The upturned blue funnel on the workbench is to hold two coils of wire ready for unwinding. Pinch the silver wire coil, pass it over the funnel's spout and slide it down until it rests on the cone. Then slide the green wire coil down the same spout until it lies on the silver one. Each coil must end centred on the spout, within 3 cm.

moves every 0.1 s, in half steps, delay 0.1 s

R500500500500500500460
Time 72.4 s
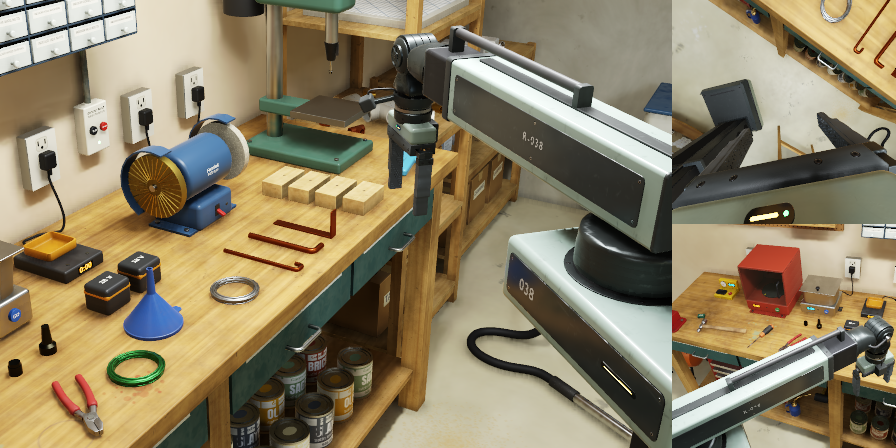C527 R535670611500600500468500595110e545603588

R485500505500498500460
R461500513500494500460
R434500524500492500500
R416500531500488500464
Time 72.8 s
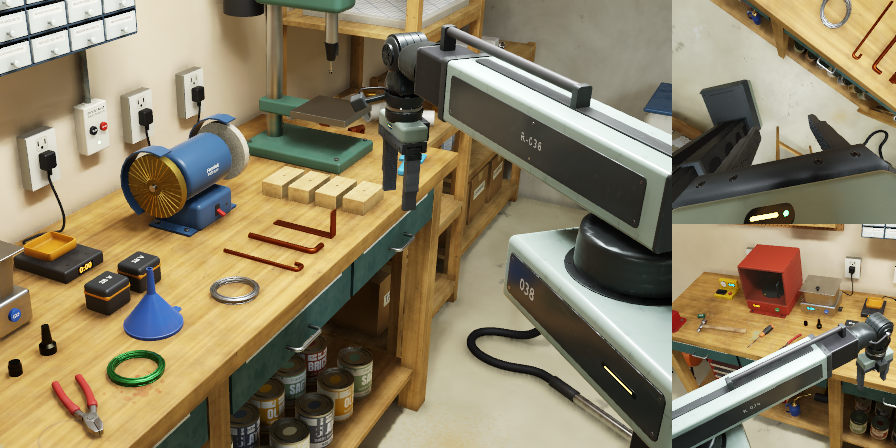C527 R529670613500600500465500594070e542603590

R407500533500488500500
R405500534502488501500
R405500534501486503500
R405500534501486503500
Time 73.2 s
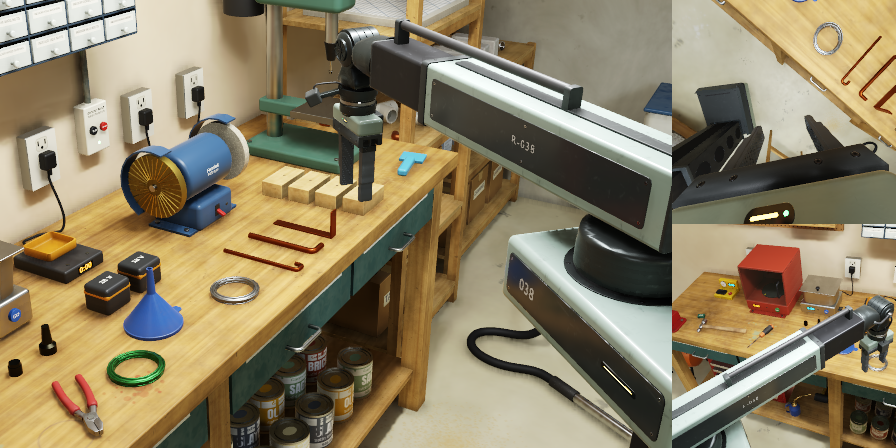C527 R509670620501600500457501590070e524603598

R404500536502486501500
R405500534502488501500
R406500535501488503500
R406500535501486503500
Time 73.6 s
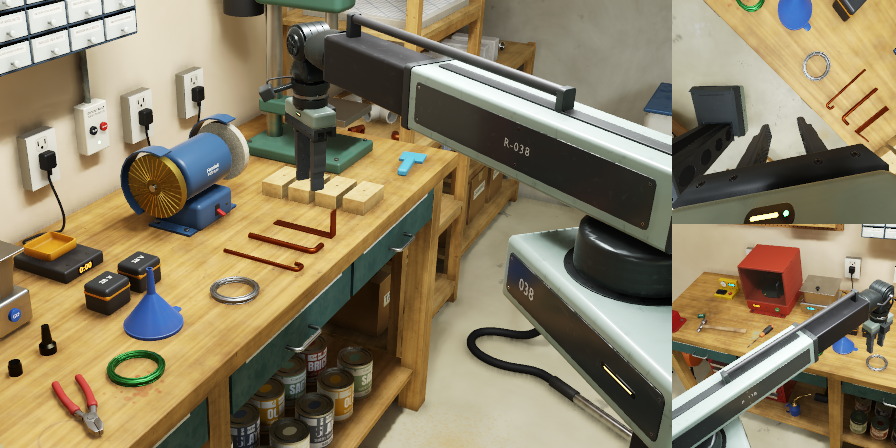C527 R488670627501600500448500585045e505603607

R406500535500486500500
R405500534500488500500
R414500530502488501500
R432500525502490501500
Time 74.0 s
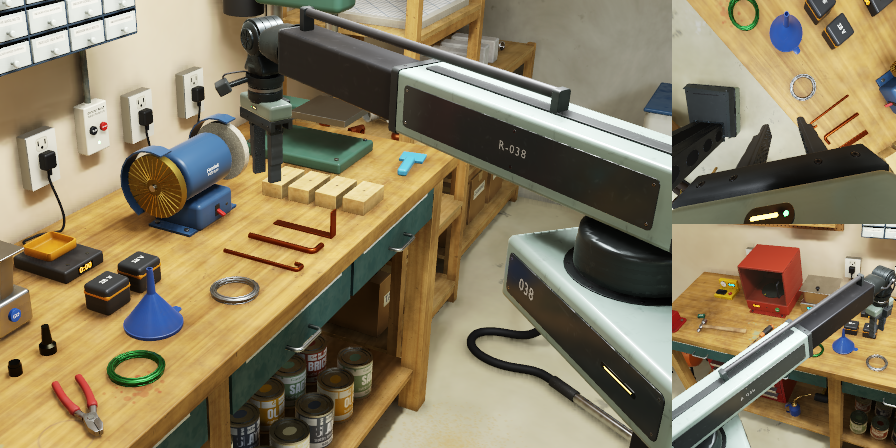C527 R468670635501600500440501580045e485603615

R457500515501494503500
hold
hold
hold
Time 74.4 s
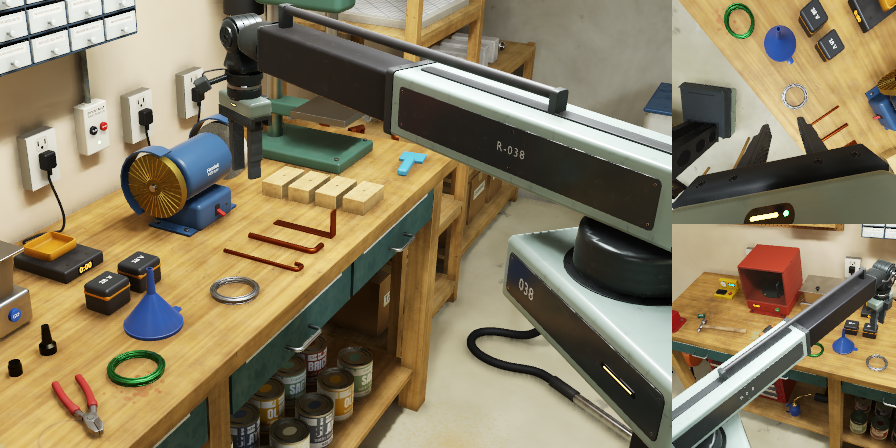C527 R460670638500600500436500577045e476603619

R500502500
R500510500e498510499
R500518500e498518499
R500528500e498528499
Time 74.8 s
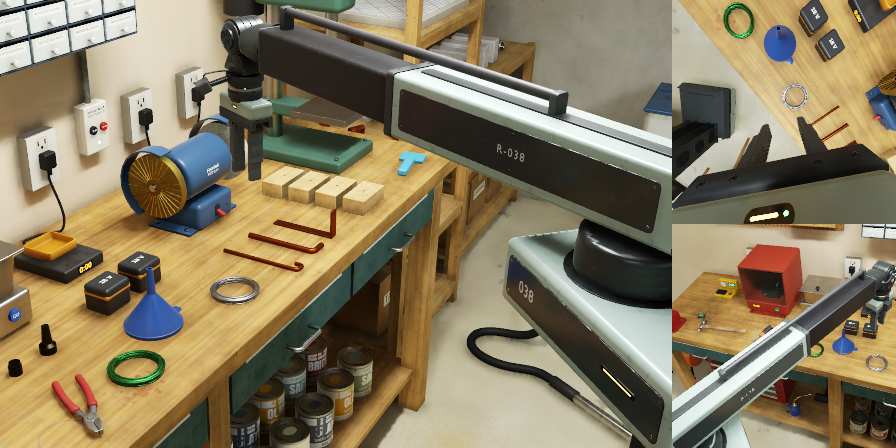C527 R460671638500600500436500577045e477604619

R500536500e498536499
R500544500e498540499
R500552500e497544501
R500558500e497544501
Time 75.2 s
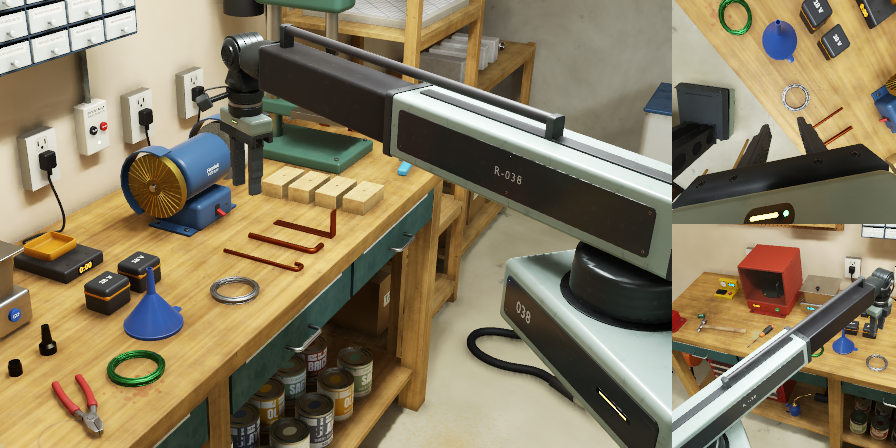C527 R460679638500600500436500577045e477611619

R500558500e498544499
R500558500e498544499
R500556500e498544499
R500556500e498544499
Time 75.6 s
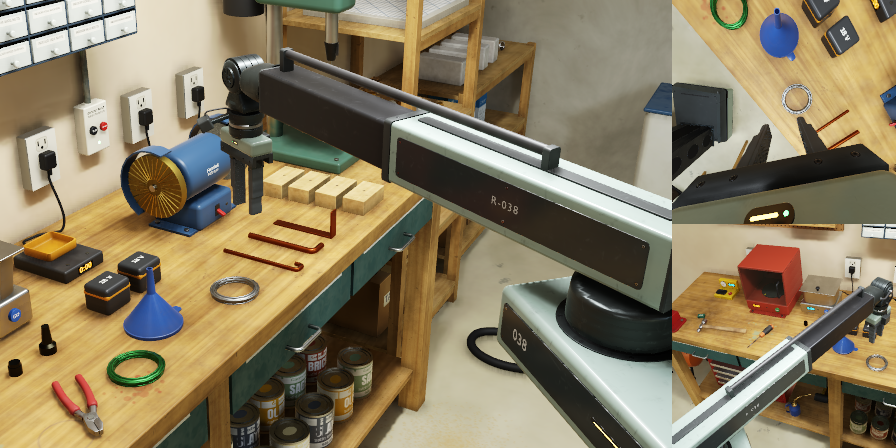C527 R460689638500600500436500577045e477621619

R500556500e498544499
R500558500e498544499
R500558500e498544499
R500558500e498544499
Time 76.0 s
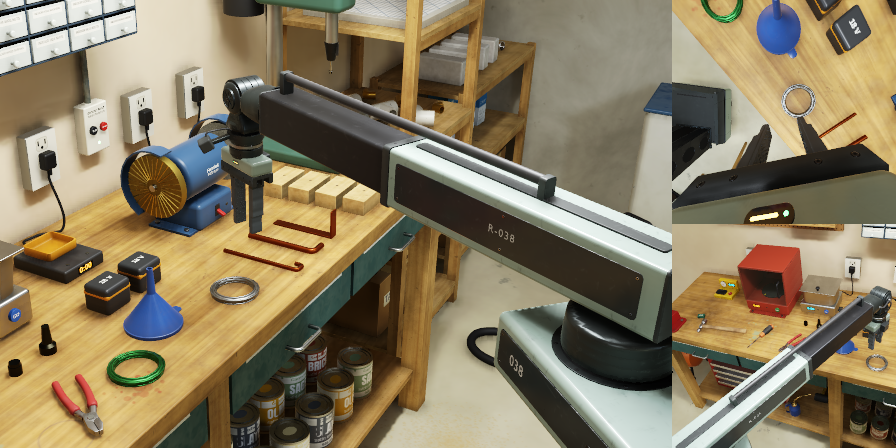C527 R460699638500600500436500577045e477631619

R500558500e498544499
R500558500e498544499
R500556500e498544499
R500558500e498544499
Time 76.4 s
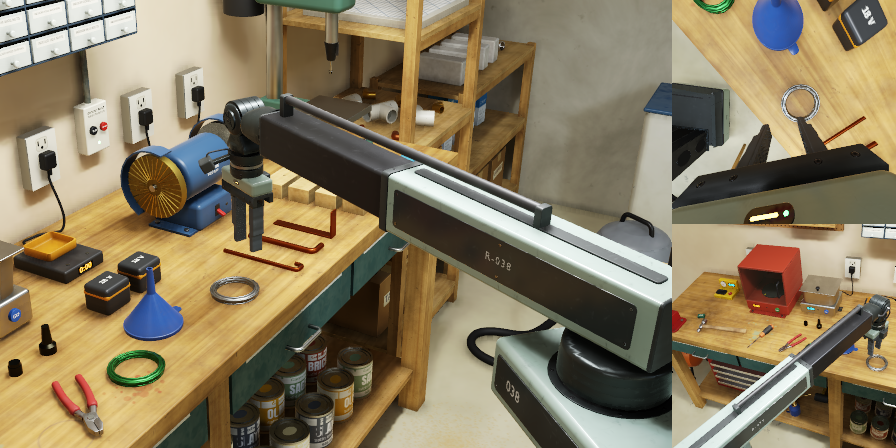C527 R460709638500600500436500577045e477641619

R500556500e498544499
R500556500e498544499
R500556500e500544500
R500556500e500544500
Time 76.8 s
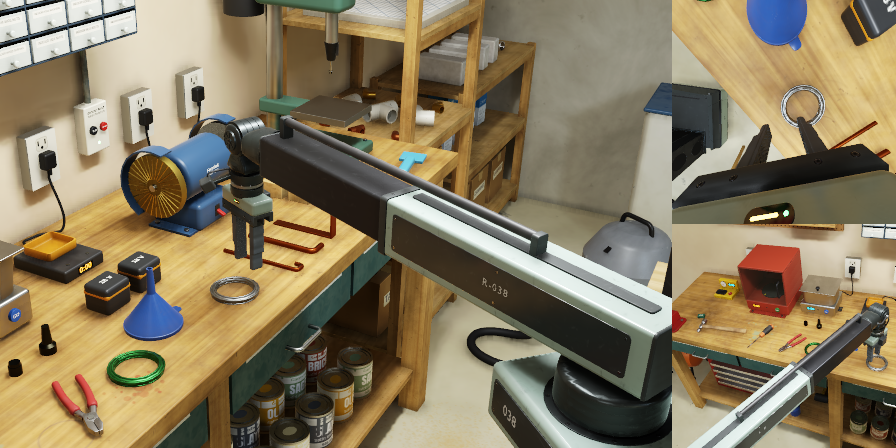C527 R460719638500600500436500577045e477651619

R500556500e498544499
R500554500e498544499
R500550500e498544499
R500540500e498542499
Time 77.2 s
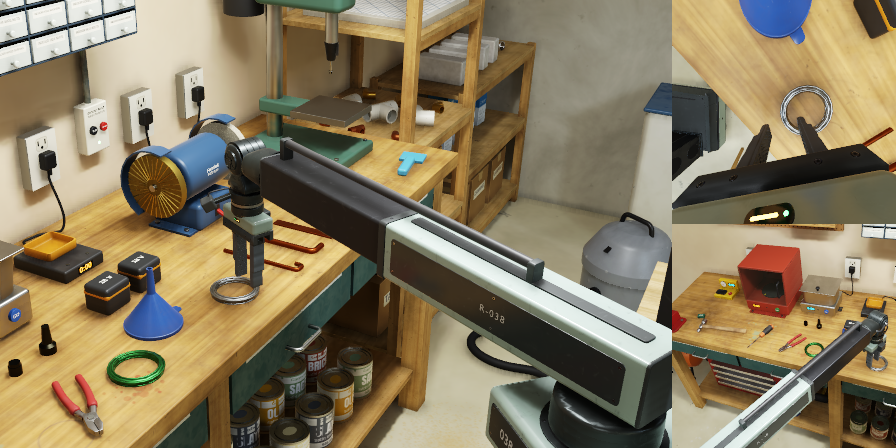C527 R460729638500600500436500577045e477661619

R500528500e498528499
R500514500e500514500
hold
hold
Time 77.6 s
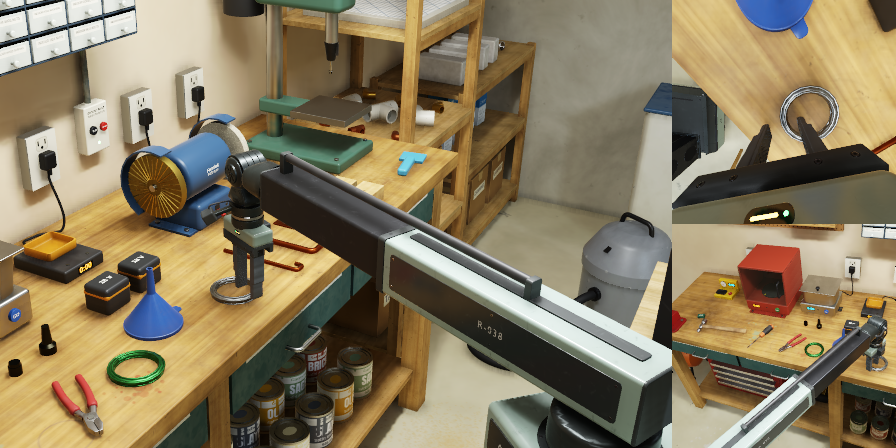C527 R460735638500600500436500577045e477668619

hold
R500506500e498506499
R500520500e498520499
R500528500e498528499
R500526500e498526499
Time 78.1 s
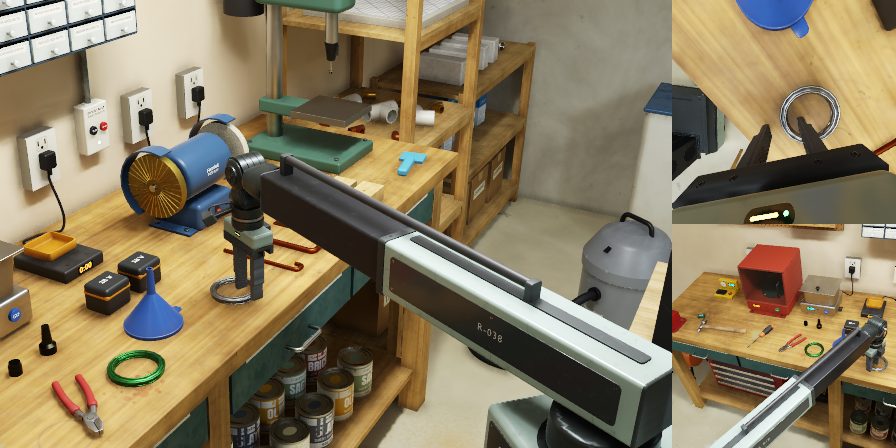C527 R460736638500600500436500577045e477669619

hold
R500502500
hold
hold
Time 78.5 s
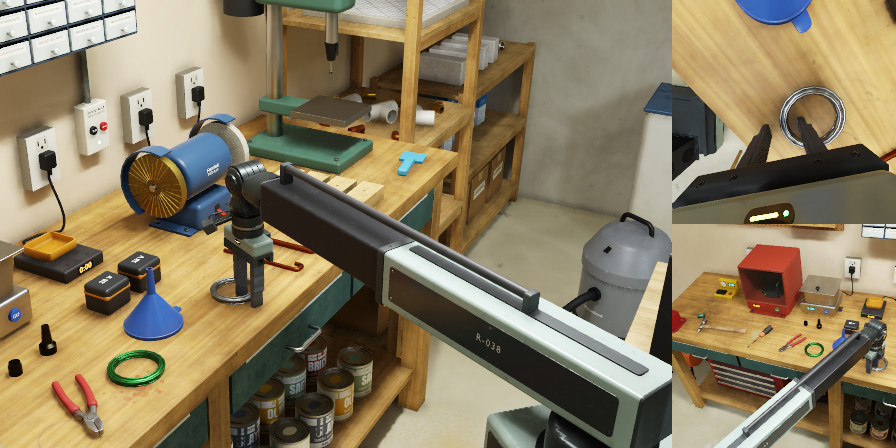C527 R460740638500600500436500577045e477673619

hold
R500500500500500500460
R500500500500500500460
R500500500500500500460
R500500500500500500465
hold
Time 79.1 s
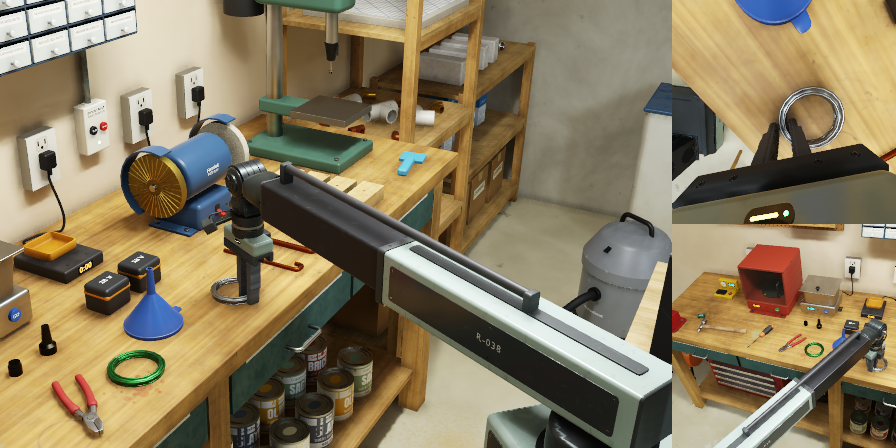C527 R460740638500600500436500577019e477673619

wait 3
R500498500
R500488500e498488499
R500474500e498474499
R500460500e498462499
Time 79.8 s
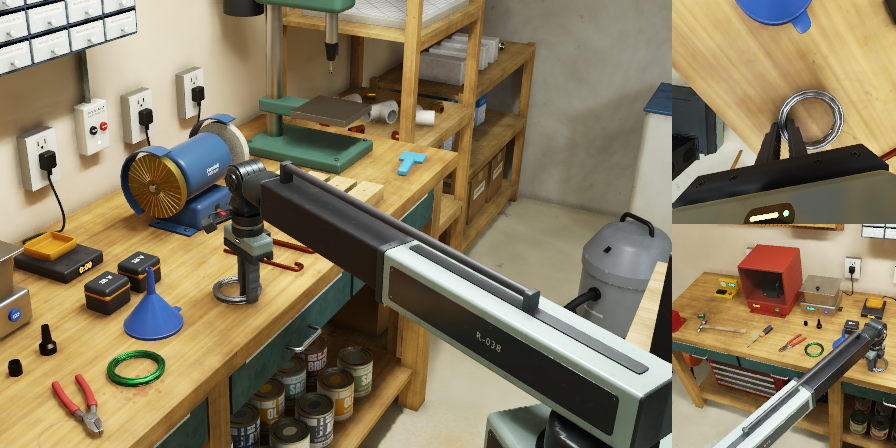C527 R460739638500600500436500577013e477672619

R500448500e499456497
R500440500e499454497
R500440500e499456497
R500444500e500456500
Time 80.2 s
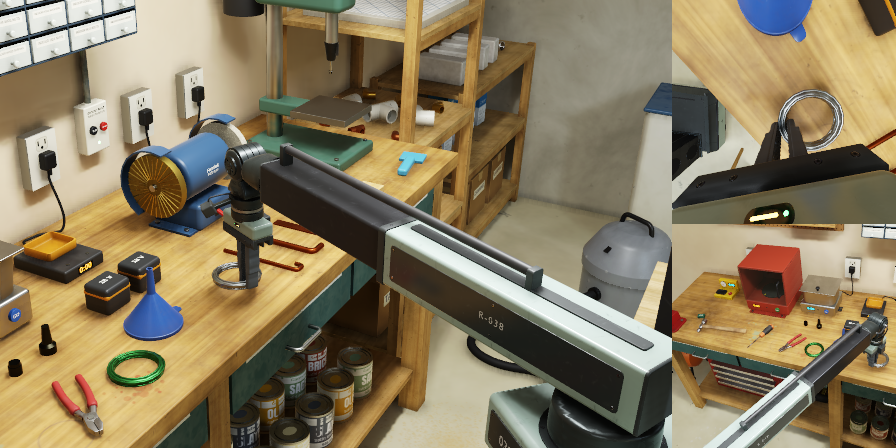C527 R460731638500600500436500577013e477662619

R500442500e500456500
R500440500e500456500
R500440500e499456497
R500440500e499456497
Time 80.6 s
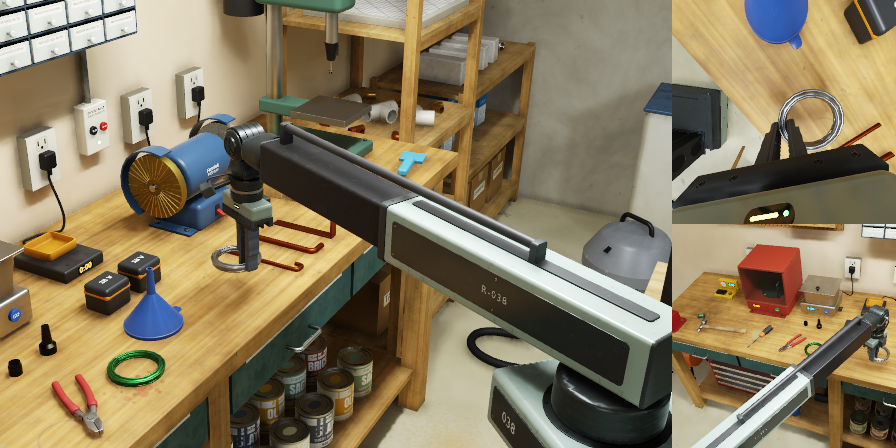C527 R460720638500600500436500577013e477653619

R500442500e499456497
R500442500e501456498
R501444498e501456498
R501454498e501456498
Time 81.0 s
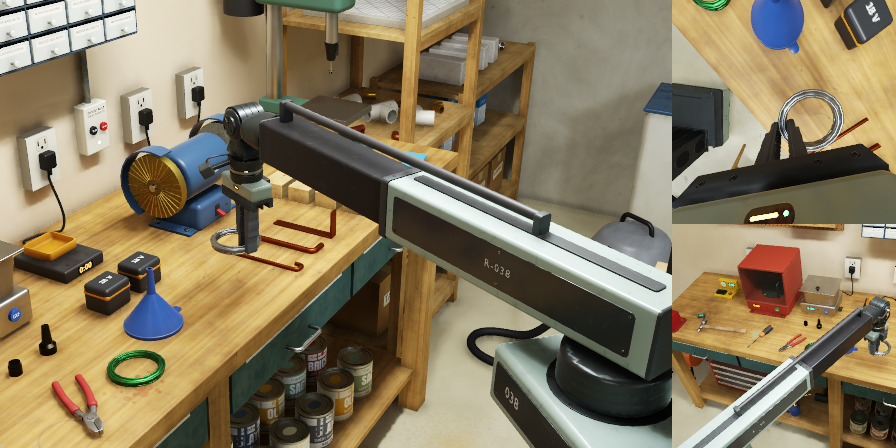C527 R460710638500600500436500577013e476643619

R500468500e498468499
hold
hold
R500500500
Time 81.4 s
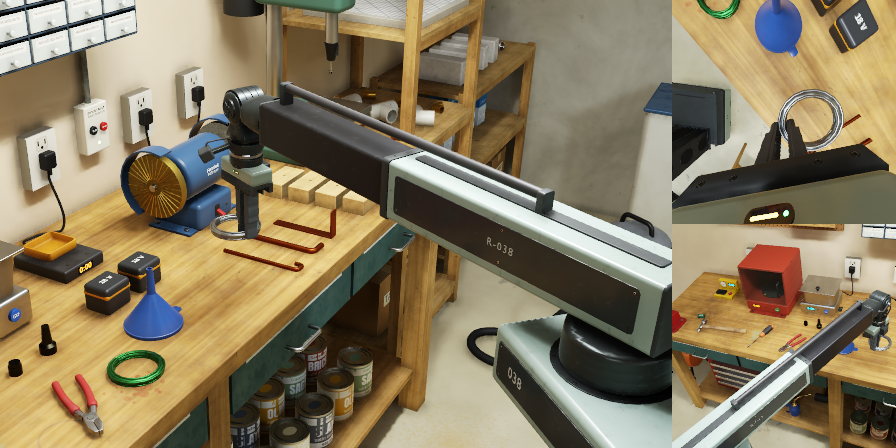C527 R460703638500600500436500577013e477636619

hold
hold
R485500486501498498500
R468500468499494497500
R452500453498490496500
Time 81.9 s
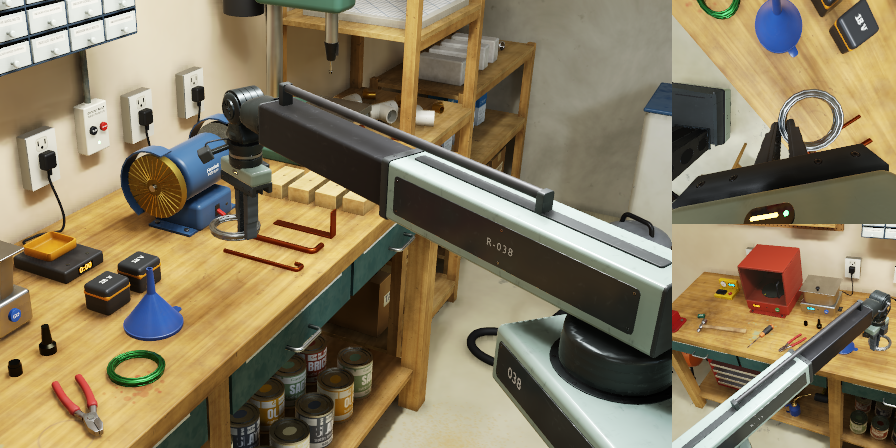C527 R459703637500600500436500577013e475636618

R445500445497490498500
R440500442497488498500
R441500441497488498500
R441500441495488497500
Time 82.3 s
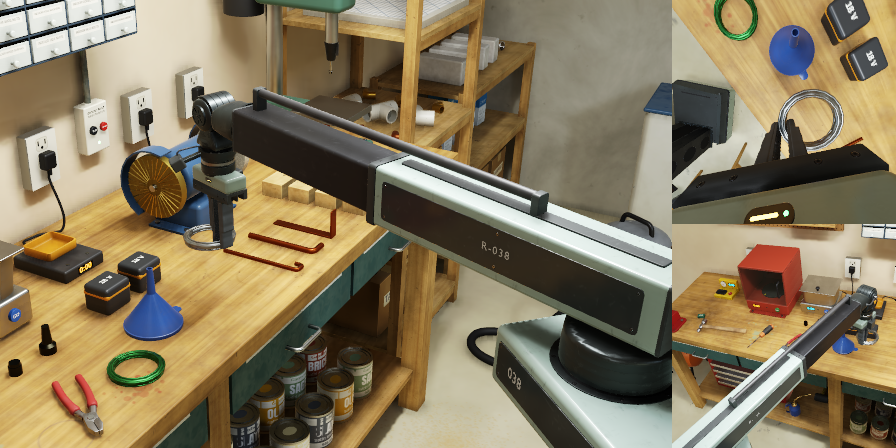C527 R448703625503600498430503572013e464636609

R440500442495490497500
R441498443497490498500
R445498445497488498500
R450498451497490498500
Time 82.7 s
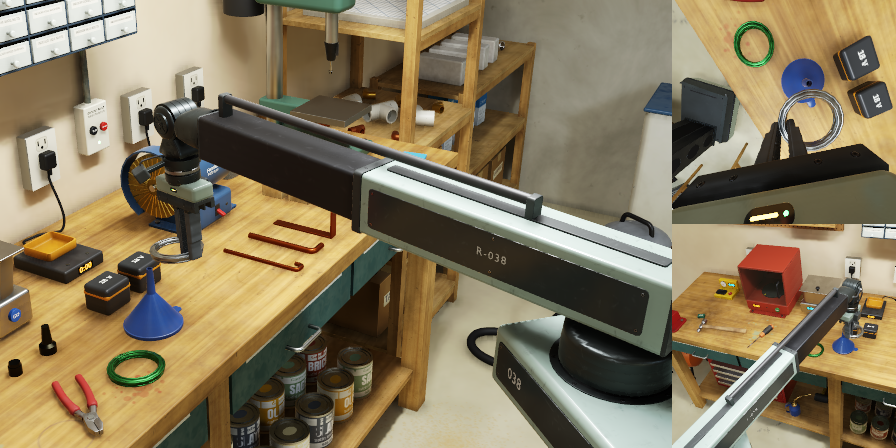C527 R435703613506600496425507565013e450636600

R463500465497494498500
R480500480498496499500
hold
hold
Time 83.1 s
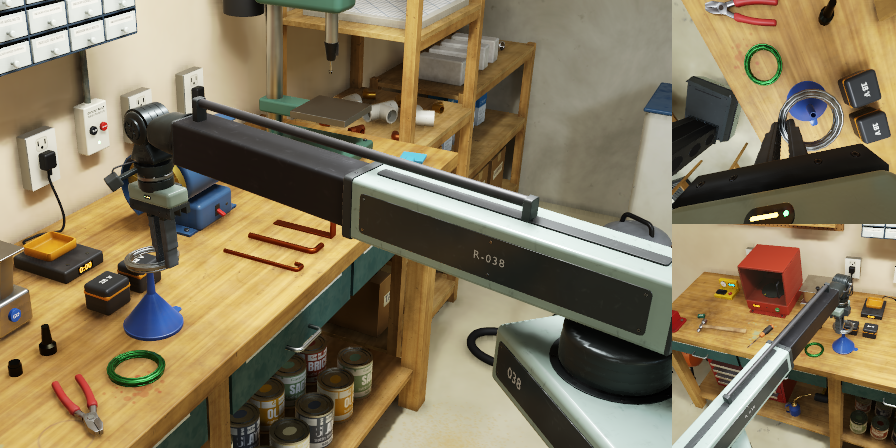C527 R427703605508600494421510561013e441636594

hold
R500504500
R500516500e501516498
R500530500e501532498
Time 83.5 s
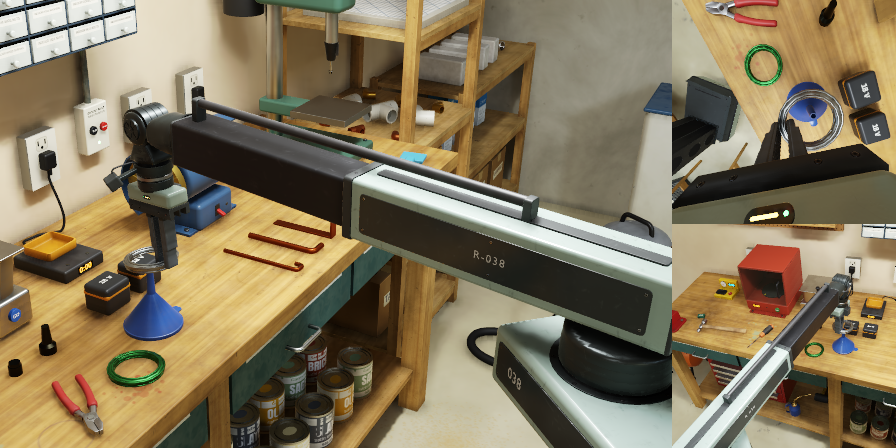C527 R427703605508600494421510561013e441636594

R500544500e501540498
R500556500e502544497
R500558500e502544497
R500556500e501544498
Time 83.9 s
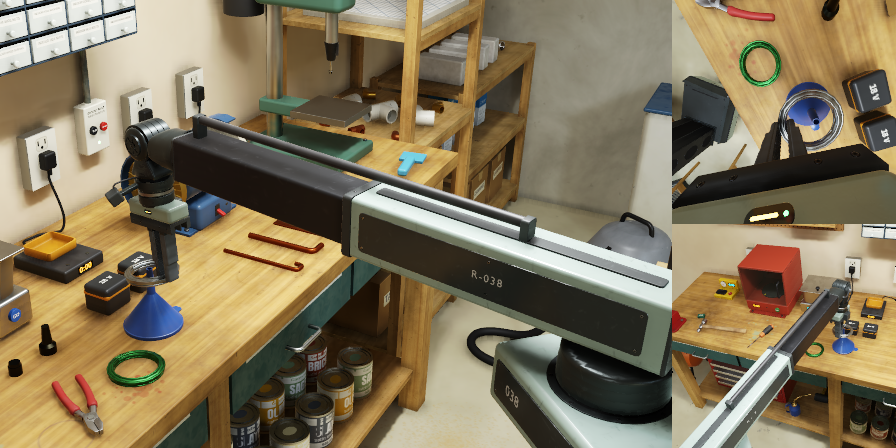C527 R427711605508600494421509561013e442644594

R500556500e501544498
R500556500e501544498
R501552498e501544498
R501542498e498544499
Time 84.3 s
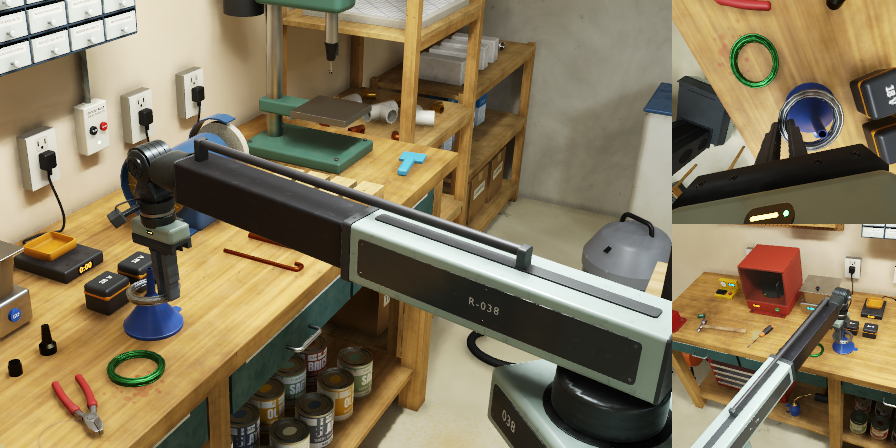C527 R427721605507600494421509561013e442654594

R500526500e497528501
hold
R500498500
hold
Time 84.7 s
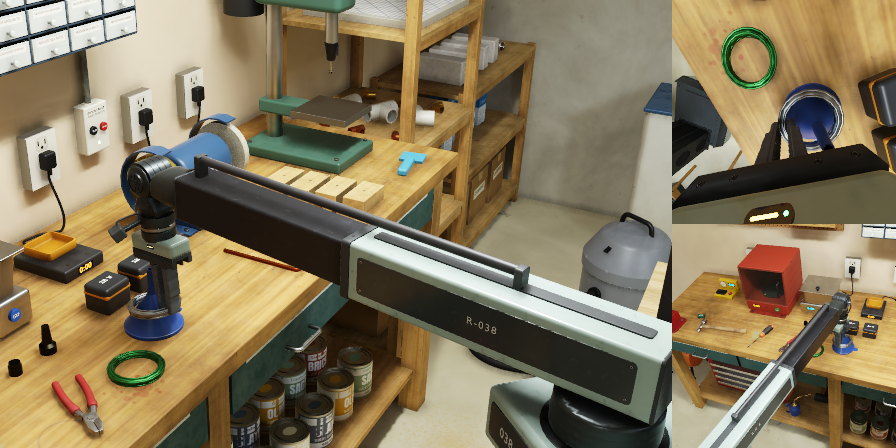C527 R427727605508600494421510561013e441660594

hold
R500500500500500500511
hold
hold
hold
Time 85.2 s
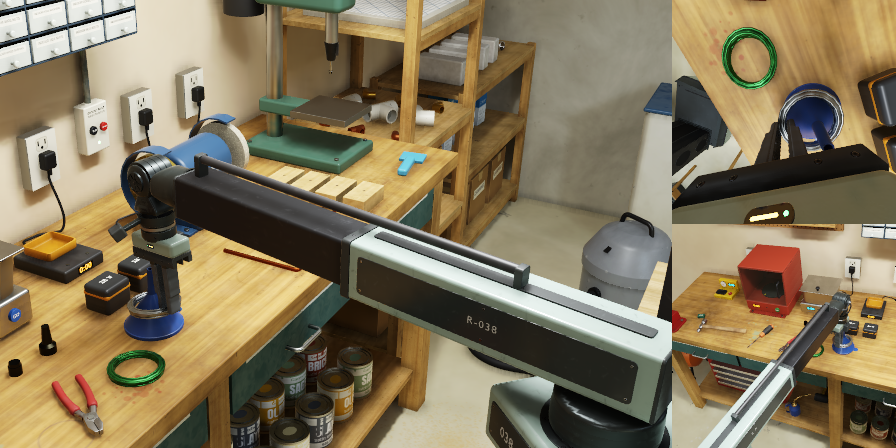C527 R427727605508600494421510561013e441660594

hold
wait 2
R500492500e500492500
R500482500e500482500
R500478500e500480500
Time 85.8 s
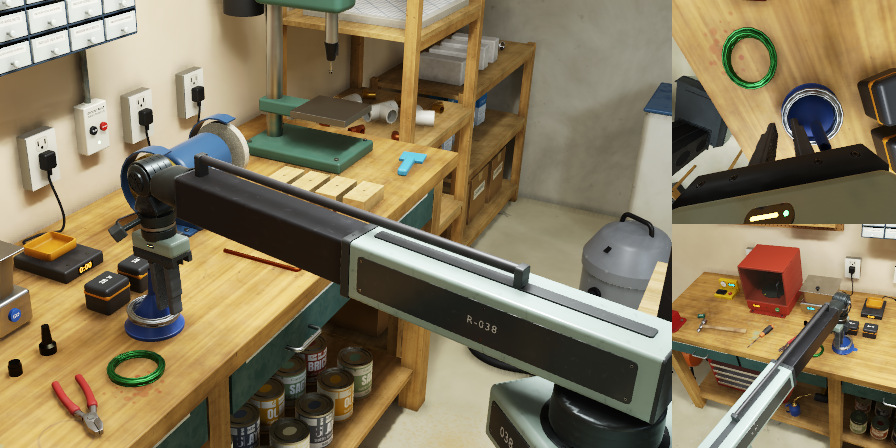C527 R427726605508600494421510561024e441660594

hold
hold
R500500500
hold
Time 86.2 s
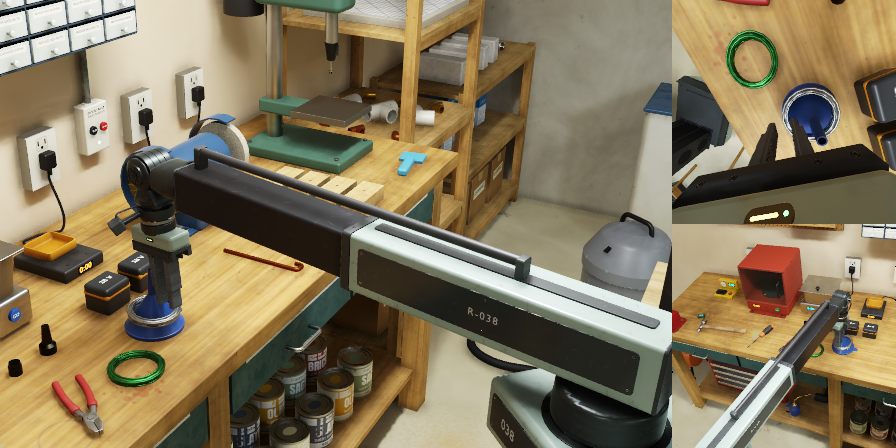C527 R427724605508600494421510561024e441657594

hold
R499500480502498501500
R498500458502496504500
R499500438502492504500
R500500429502490504521
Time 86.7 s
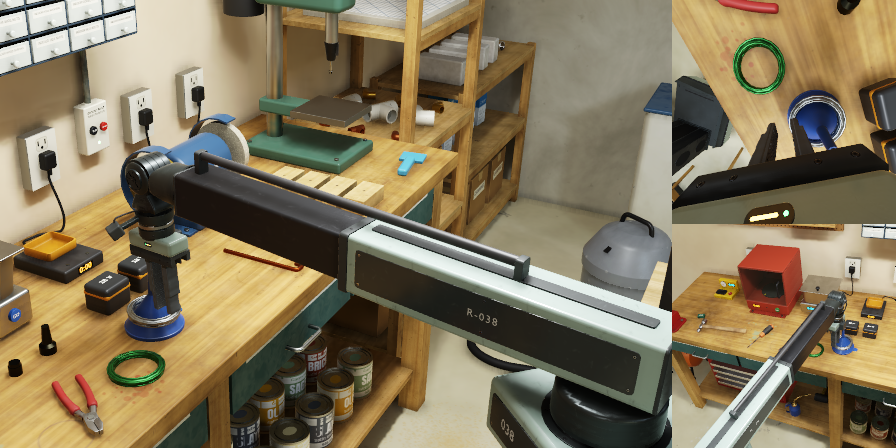C527 R426724600507600495420508560024e442657589

R498500422504490505500
R498500422504492505500
R498500422501492506500
R496500424501490506500
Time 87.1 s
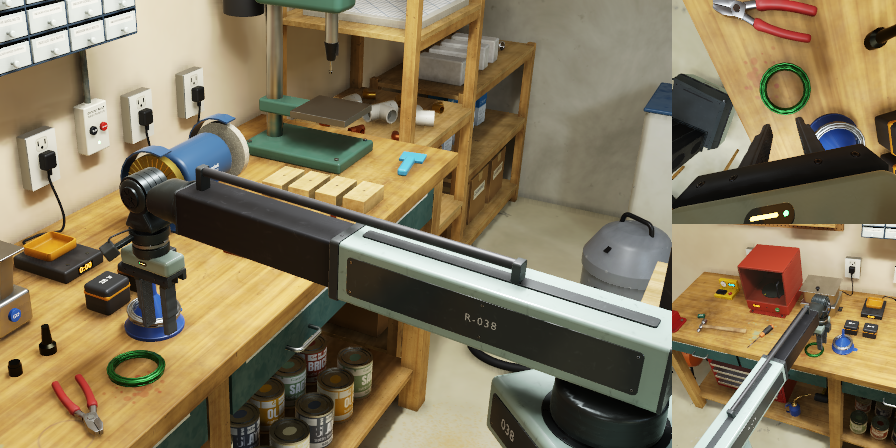C527 R426724582503600499416503553045e445657572

R497500434502490504500
R499500450502494504500
R498500473
hold
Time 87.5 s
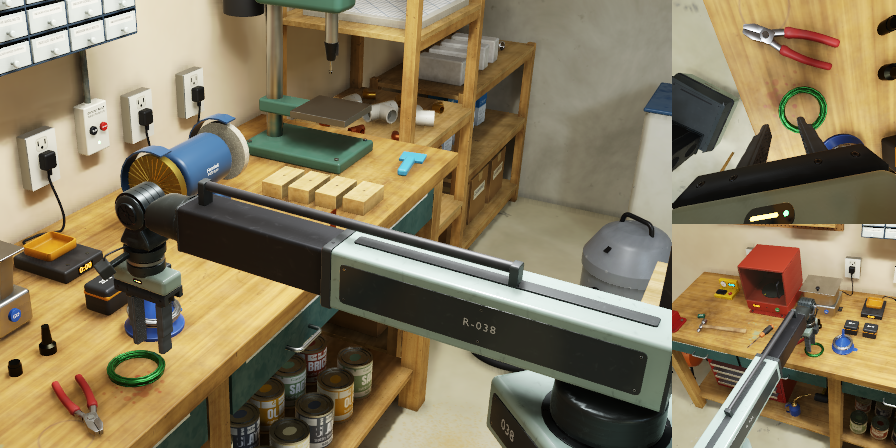C527 R426724569500600501413499548045e448657558

hold
R500500500
hold
R500510500e499510502
R500526500e499528502
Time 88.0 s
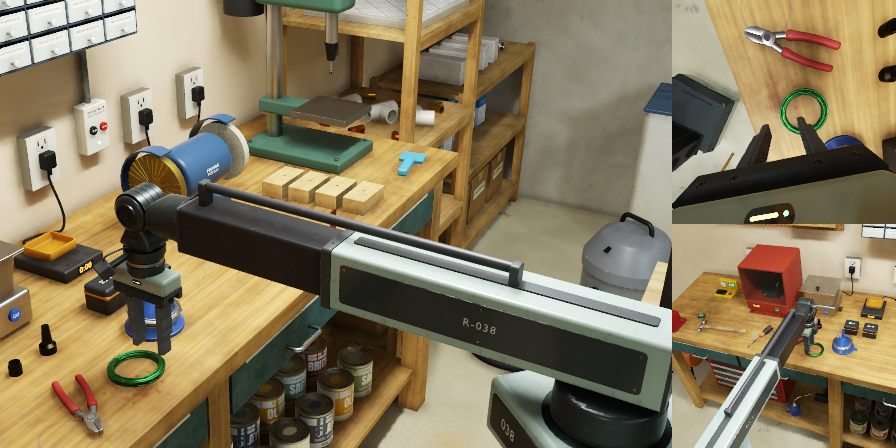C527 R426724569500600500413500549045e448657557

R500540500e499538502
R500544500e499544502
R500540500e499540502
R500524500e497524501
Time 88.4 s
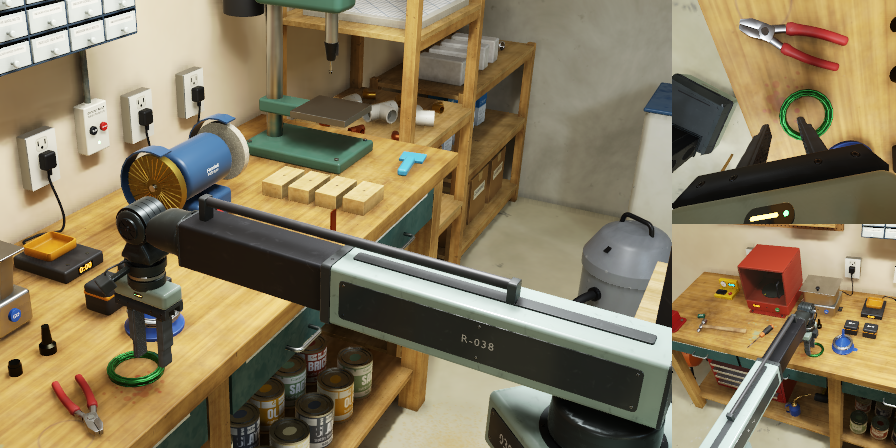C527 R426731569500600500413500549045e448664557

hold
hold
hold
hold
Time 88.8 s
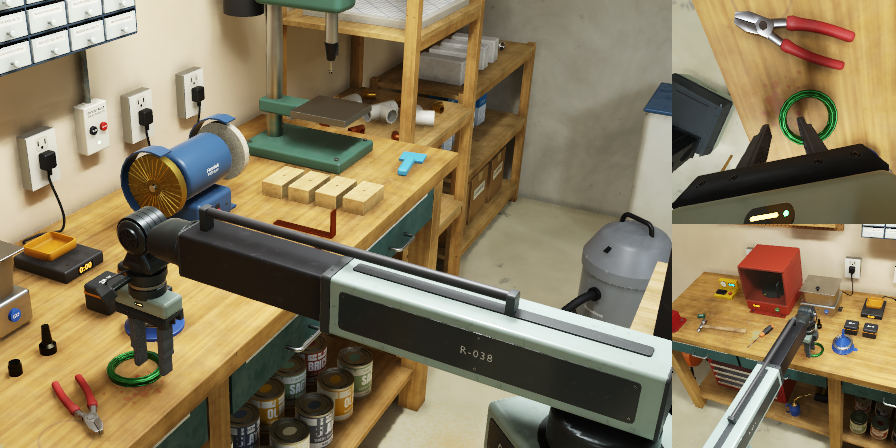C527 R426734569500600500413500549045e448667557

hold
R500510500e499510502
R500524500e499524502
R500532500e499532502
R500526500e499526502
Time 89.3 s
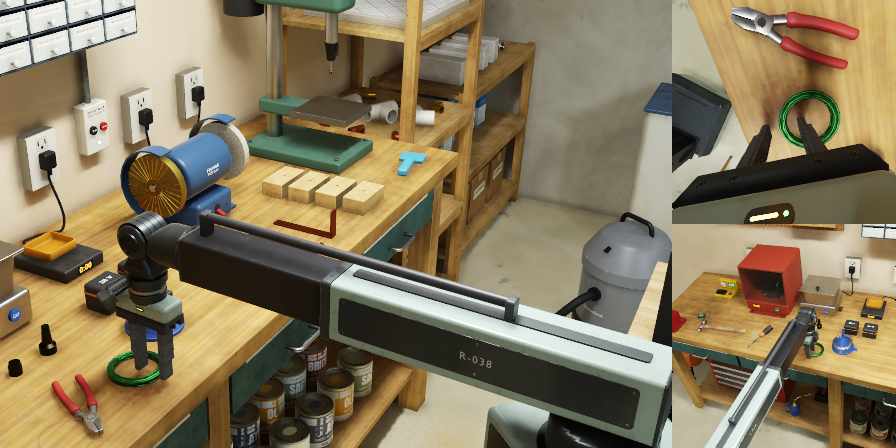C527 R426737569500600500413500549045e448670557

R500512500e499514502
R500502500
hold
hold
R500500500500500500460
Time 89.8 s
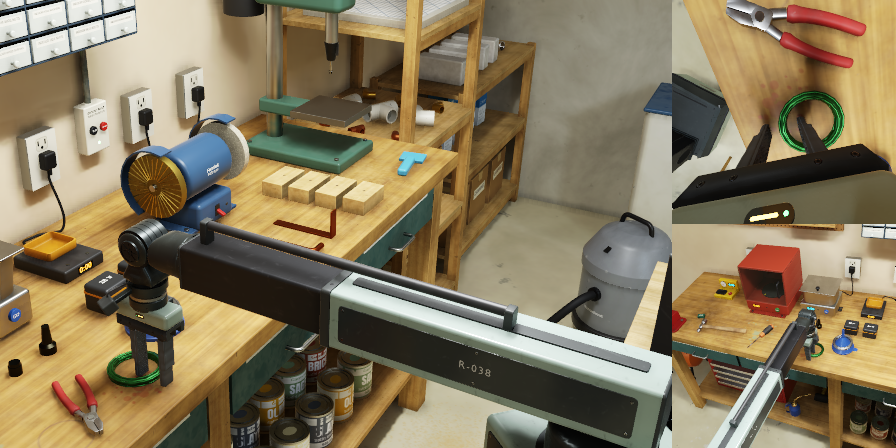C527 R426740569500600500413500549045e448673557

R500500500500500500460
R500500500500500500460
hold
R500500500500500500469
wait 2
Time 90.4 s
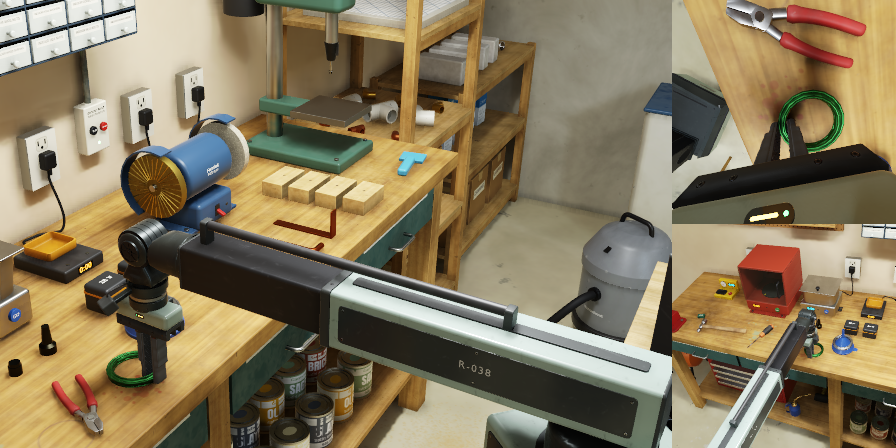C527 R426740569500600500413500549014e448673557

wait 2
R500492500e497492501
R500480500e499480502
R500466500e500466500
R500454500e500460500
R500444500e500456500
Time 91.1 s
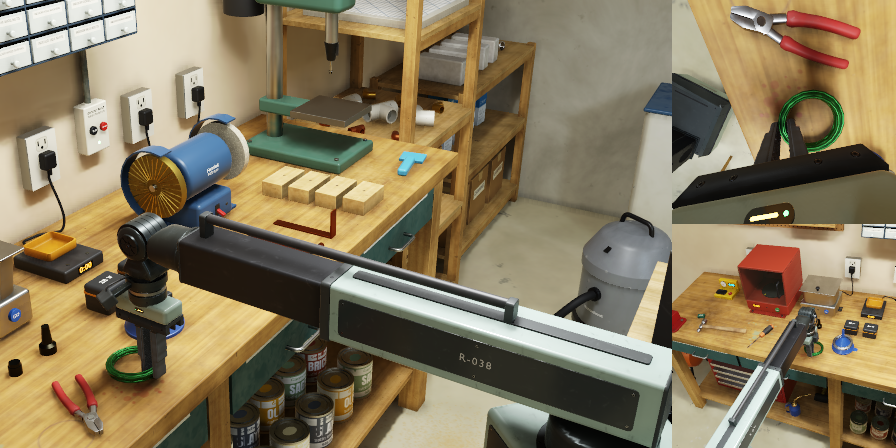C527 R426736569500600500413500549014e448669557

R500440500e500456500
R500440500e500456500
R500442500e500456500
R500440500e500456500
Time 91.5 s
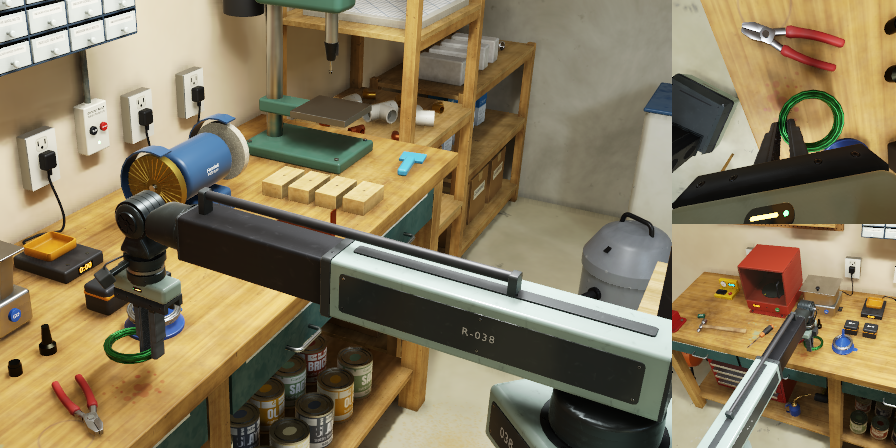C527 R426727569500600500413500549014e448659557

R500442500e500456500
R500442500e500456500
R500442500e500456500
R501442498e500456500
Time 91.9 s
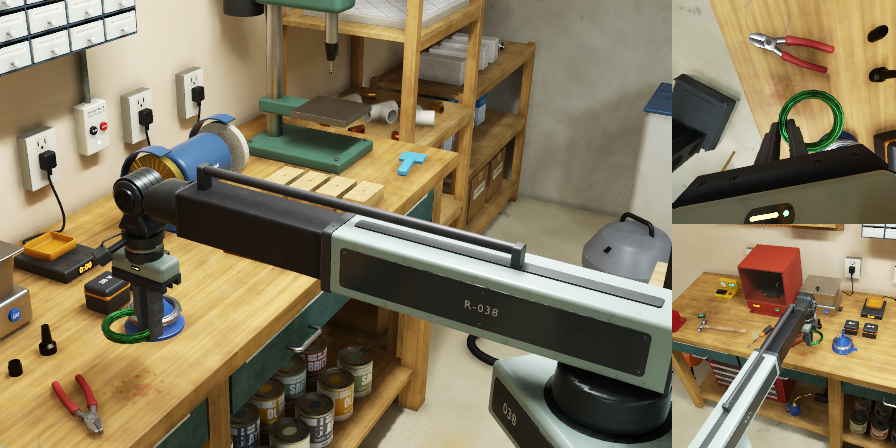C527 R426716569500600500413500549014e448649557

R501442498e500456500
R500448500e499456502
R500458500e499460502
R500476500e499476502
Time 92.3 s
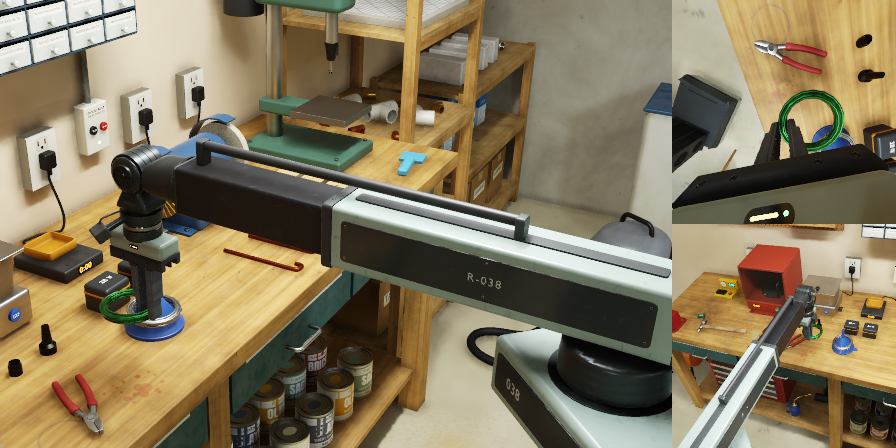C527 R426707569500600500413500549014e448639557

hold
hold
R500500500
hold
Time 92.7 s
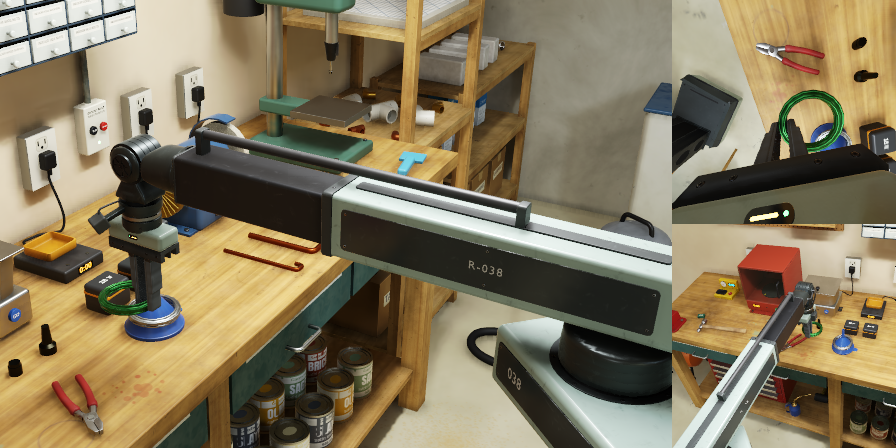C527 R426703569500600500413500549014e448636557

hold
R501498520498502499500
R502498542498504496500
R503500562498506496500
R503500573498508496500
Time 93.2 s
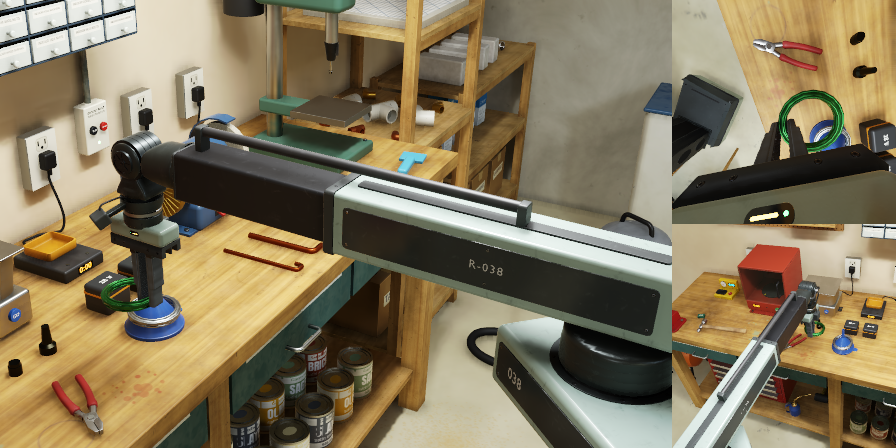C527 R426703573501600499413502550014e447636562

R504498576498510496500
R504498579499510494500
R504498579499510494500
R503500573498508496500
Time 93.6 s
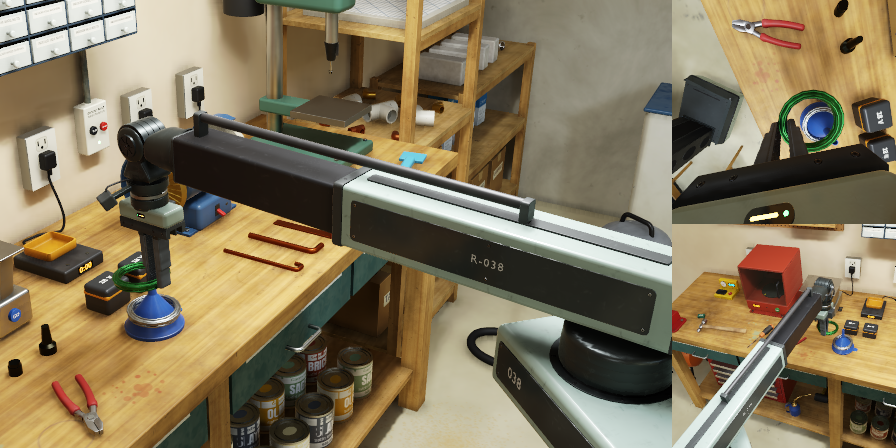C527 R426703587504600497417505555014e444636578

R502500563498508496500
R501498546498506496500
R502498527
hold
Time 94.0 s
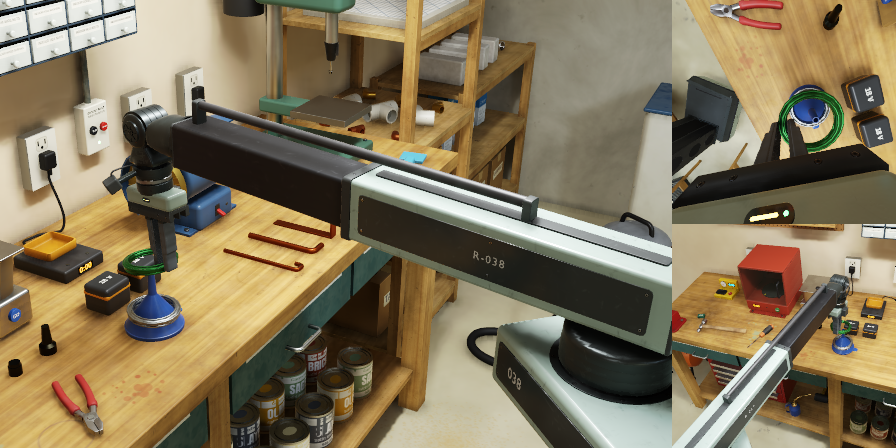C527 R427703603508599494421510560014e442636593

hold
hold
hold
R500508500e500510500
